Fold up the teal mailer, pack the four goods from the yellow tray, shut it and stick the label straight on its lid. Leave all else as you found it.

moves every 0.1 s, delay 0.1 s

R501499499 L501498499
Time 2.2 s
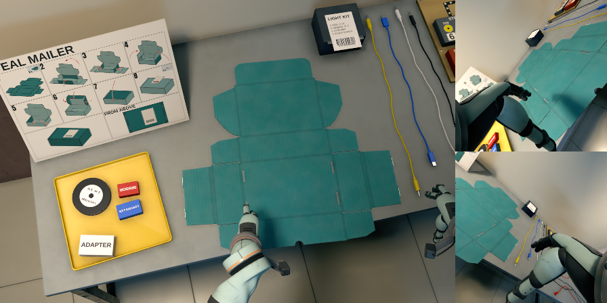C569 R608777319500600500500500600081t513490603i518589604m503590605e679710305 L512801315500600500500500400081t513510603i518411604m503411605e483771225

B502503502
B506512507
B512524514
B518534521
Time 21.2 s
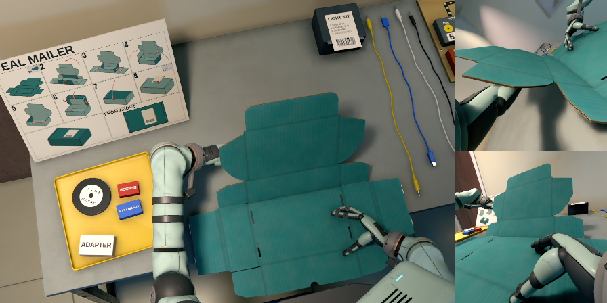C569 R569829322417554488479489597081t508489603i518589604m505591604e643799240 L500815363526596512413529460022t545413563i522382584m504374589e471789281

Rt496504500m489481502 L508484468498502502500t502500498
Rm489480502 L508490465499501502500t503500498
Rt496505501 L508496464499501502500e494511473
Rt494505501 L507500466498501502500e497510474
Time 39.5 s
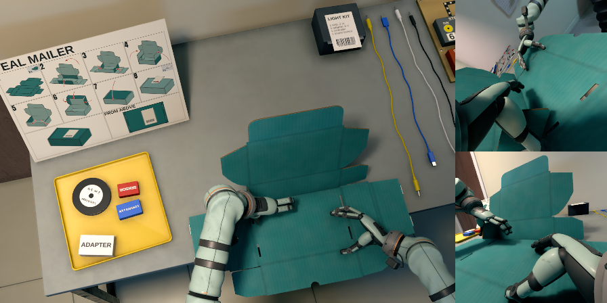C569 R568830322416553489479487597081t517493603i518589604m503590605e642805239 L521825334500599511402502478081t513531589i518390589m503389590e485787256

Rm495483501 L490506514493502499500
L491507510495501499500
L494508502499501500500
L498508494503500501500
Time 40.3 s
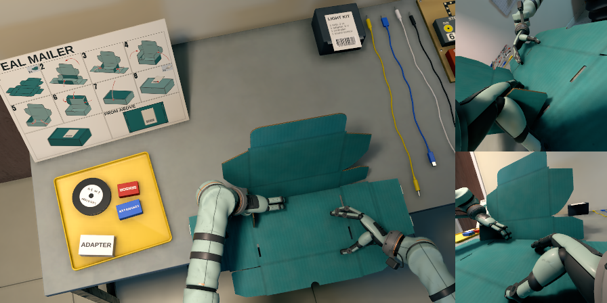C569 R568830322416553489479487597081t517493603i518589604m504590605e642805239 L516831335499600510402501481081t513531589i518390589m503389590e485785258

Rm494484502 L500510492505500501500
R501505498t487503500 L501512495
R501493496 L501509497t501500500i500500501
R502482492t487502500 Lm501501501
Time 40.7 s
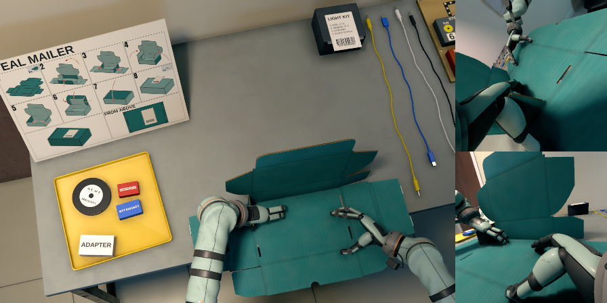C569 R568830322416553489479487597081t517494603i518589604m503589606e642805239 L517834332498598519402501481081t511531588i517390589m502388590e483790252

R505481479500499499500m496492500 Lt504500501m502501502
R508487465502499498500t503496501m502509499 Lt505500501i502501502m503502502
R507495469507496496500t507495501m505514499e510496472 Lt505500501
R505501481513494494500t508495500m506513498 Lt506500501i503501501m503502502
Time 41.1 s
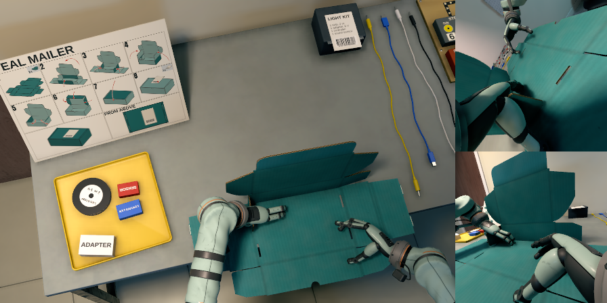C569 R571823312418556489478487597075t505495603i518589604m497576607e647804230 L517834332498598519402501481081t510531588i516389589m502388590e483790251

R503504487515493493500m504507499
R503504488515492492500m502503499 Lt507500501m503503502
R503504488515492492500t501499500 Li503501501
R502503488515493493500 Lt507500501
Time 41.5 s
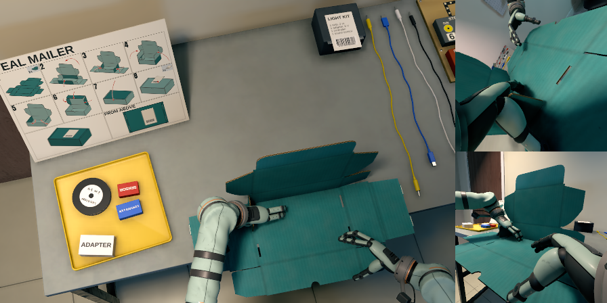C569 R573825305425566494466470589081t512490603i518589604m503589605e650802225 L517834332498598519402501481081t511532588i517389589m503388590e483790251

R501502488516493493500
R501503488516493492500 Lt507499501m503503503
R501503489515493492500e505496492 Li503502501m503504503
R501502489515493493500e505496493
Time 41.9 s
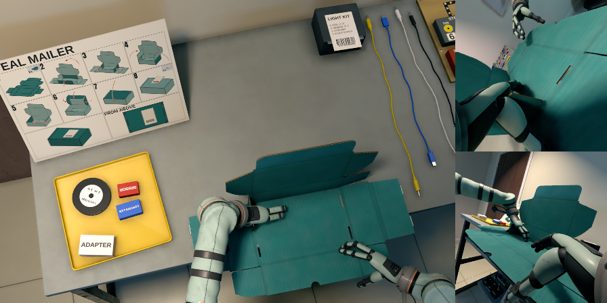C569 R574827300433574504453454576081t513489603i518589604m503589605e654800221 L517834332498598519402501481081t511532589i517390589m503388590e483790252

R501502489516493493500e506496494 Lt507499501
R501502490516493492500
R500502489515493492500 Lt508499501
R500501490515493492500
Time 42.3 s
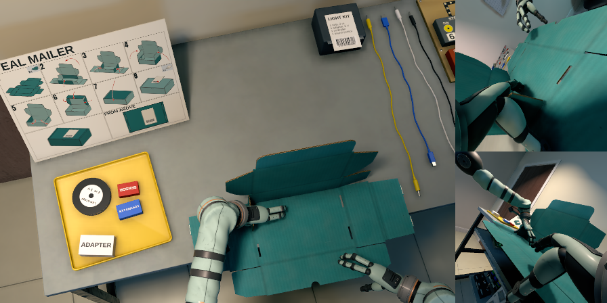C569 R575829295441579516440444557081t513489603i518589604m503589605e657798218 L517834332498598519402502481081t512532588i518390589m503389590e483790252

R500500490515493492500 Lm502504503
R499501490515492492500 Lt508499502m502505503
R499501490516493493500e503497495 Li502501502
R499500490516493493500e501497493
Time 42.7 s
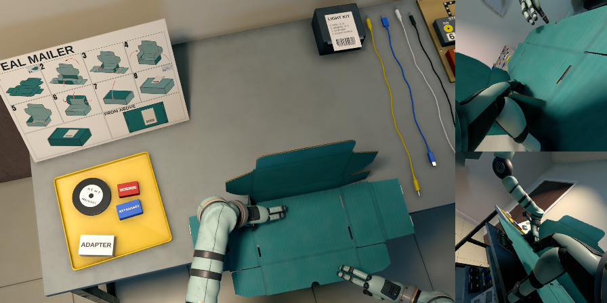C569 R575829291448581529428441536081t513489603i518589604m503589605e659796216 L517834332498598519402502482081t512532588i518390589m503389590e483790252

R498499491515493492500
R497500491515493492500
R496501492515493492500 Lt508498502
R495501493515493493500 Lt509498502
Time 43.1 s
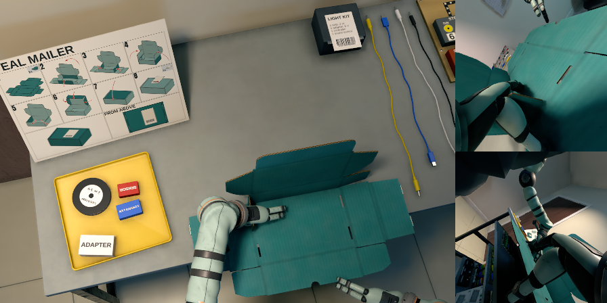C569 R574830287454578543419444514081t513489603i518589604m503589605e660795213 L517834332498598519402502482081t512532589i518390590m503389590e483790252

R495504496516493493500
R495508499516493492500 Lm503506503
R496510502515493492500e497503505
R497509502514493493500e497503504
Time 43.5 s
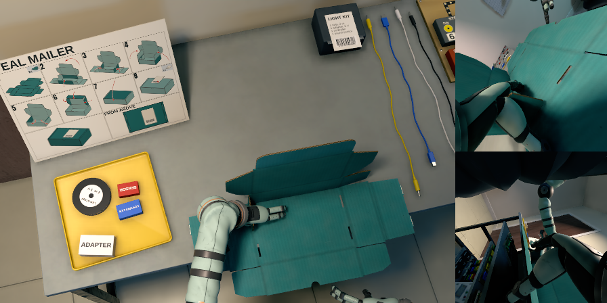C569 R572832286457571556412453492081t513489603i518589604m503589605e660795214 L517834332498598519402502482081t513532589i518390590m503389590e483790252

R498505501509496496500e499502503 Li502502501
Lm502506503
R500500500
hold
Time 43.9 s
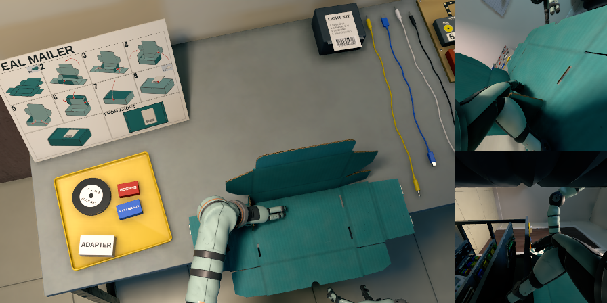C569 R572835287458565563410460480081t513489603i518589604m503589605e660796215 L517834332498598519402502482081t513532588i518390590m504389590e483790252

R500499500
Li502501501
Lm502506504
hold
R500500501
Lt509497503
L499509498499499500500
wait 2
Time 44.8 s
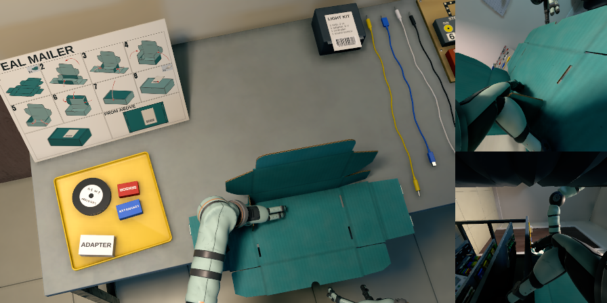C569 R572835287458565563410460481081t513489603i518589604m503589605e660796215 L517834332498598519402502482081t513532589i518390590m504389591e483790252

R498511502503498499500
R496523504507496499500
R496522508511494499500
R496515512513494499500 Lm501507504
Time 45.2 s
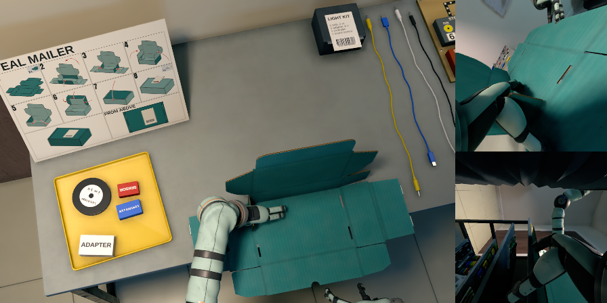C569 R571841288455561566411463474081t513489603i518589604m503589605e657797216 L517834332498598519402502482081t513532589i518390590m504389591e483790252

R495506519509496499500
R494499525
R495495523
R497492516499501500500 Lm501507504
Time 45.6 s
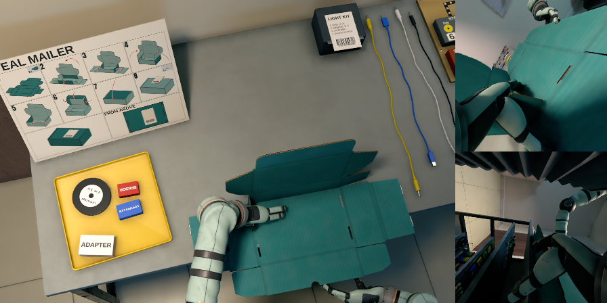C569 R569843297452554570412466466081t513489603i518589604m504589605e651801221 L517834332498598519402502482081t513532589i518390590m504389591e483790252

R499483506496503500500 Lt509496503
R500476498492504499500 Lm501507504
R498475497488506499500
R497475498485508500500m497501500
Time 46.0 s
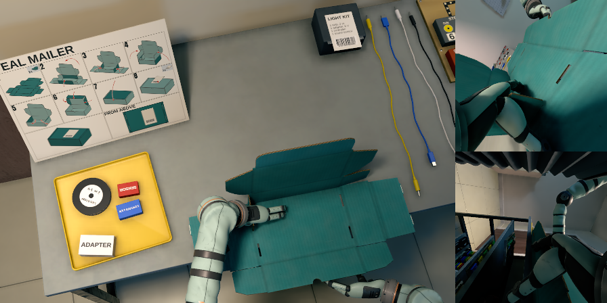C569 R569837299456560567410465472081t513489603i518589604m505588605e657799227 L517834332498598519402502482081t513532588i518390589m504389591e483790252

R495476501484508499500
R494479504484508498500m496503499 L499510497
R494481507484509498500m496504499
R493483510484509497500
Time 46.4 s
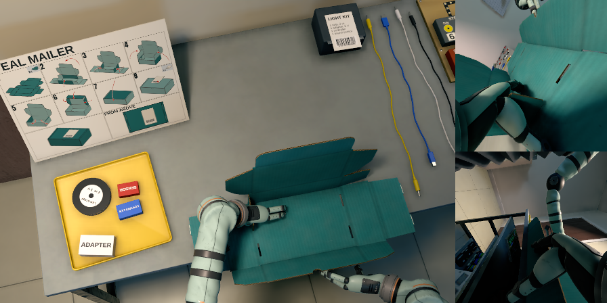C569 R567828299465575556407464491081t513490603i518589604m504586606e655800227 L517834332498598519402502482081t513532588i518390589m503389591e483790252

R492486513484509497500m497506499 Lm501507504
R491489514484509497500 Lt508496504
R491491516485508496500m496509498e472508519
R491493516485508496500m496510498 Lt508495504
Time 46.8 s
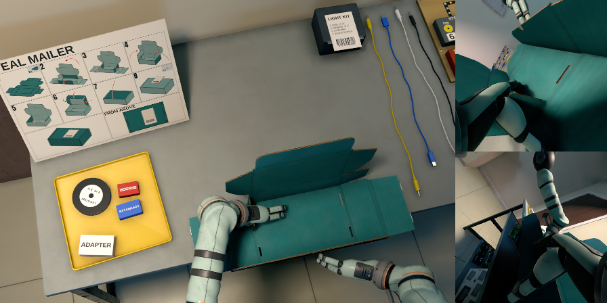C569 R565824304476588541406469511081t513490603i518589604m504585606e644805230 L517834332498598519402502481081t513532588i517390590m502389591e483790252

R490496516485508495500m495511498
R490500515485508495500 Lm503507504
R492503513485507495500m496508498e487499529
R495504511488506495500e497497529
